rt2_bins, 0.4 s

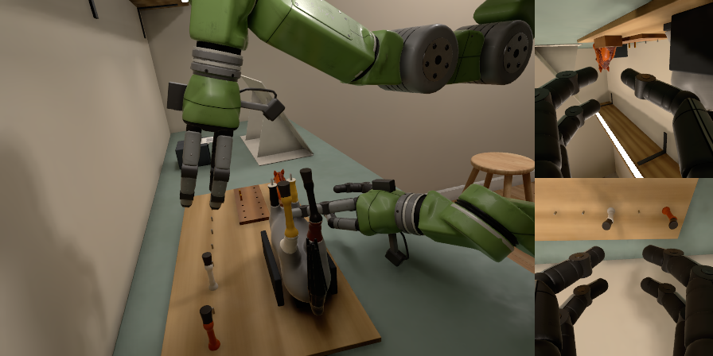R 716 -141 191, 30 -2 -95, 13 99 1, 35, tips 19 -26 146, 18 26 147, -18 26 147, -18 -25 146. L 492 -208 79, 35 -91 -22, 94 35 8, 21, tips 18 4 145, 18 -33 147, -18 -33 146, -18 108 124. Base. Camera 733 260 359, -24 -89 -38, -94 31 -12

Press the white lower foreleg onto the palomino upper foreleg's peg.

0 147 109 73 126 121 124 184 128 128 128 128 128 128 128 128 128 128 128 128 128 128 128 128 128 128 211 128 128 128 128 128 128 128 128 128 128 128 128 128 128 128
